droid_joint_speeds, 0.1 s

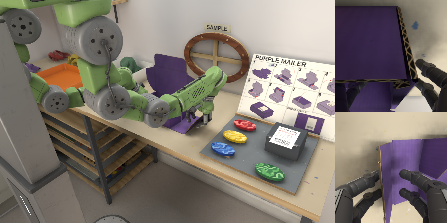R joints 12 1 42 56 68 -128 -52, 520 -199 39, 1 37 -93, 1 93 37, 27, tips 19 -22 147, 18 22 147, -18 22 146, -18 -22 147. L joints -16 -26 50 73 11 -76 -53, 538 113 29, 55 2 -83, 1 100 3, 79, tips 18 48 147, 18 -47 147, -18 -48 147, -18 47 146. Torso joints 762. Base. Camera -288 -741 682, 65 56 -51, 62 -78 -7

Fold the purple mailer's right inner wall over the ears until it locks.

[-0.22, -0.13, 0.03, 0.23, -0.41, 0.10, 0.08, 0.87, 0.000, 0.012, 0.000, 0.000, 0.000, 0.000, 0.000, 0.000, 0.000, 0.000, 0.000, 0.000, 0.00, 0.00, 0.00, 0.00, 0.00, 0.00, 0.00, 0.33, 0.000, 0.000, 0.000, 0.000, -0.010, 0.002, 0.000, 0.000, 0.000, 0.000, 0.000, 0.000, 0.000, 0.000, 0.000, 0.00]
